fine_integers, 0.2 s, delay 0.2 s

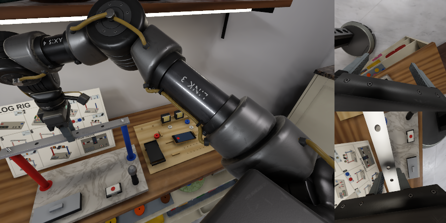R 598 -19 246, 1 0 -100, -96 26 -1, 33. L 354 411 234, 0 0 -100, 89 46 0, 110. Base. Head -38 38. Camera 118 -53 623, 61 -49 -62, -62 -78 0
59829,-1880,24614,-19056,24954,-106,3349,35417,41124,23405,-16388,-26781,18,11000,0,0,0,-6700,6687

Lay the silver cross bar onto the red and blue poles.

59841,-1879,24275,-19057,24943,-116,22,35377,41125,23422,-16391,-26785,13,11000,1,0,1,-6703,6688
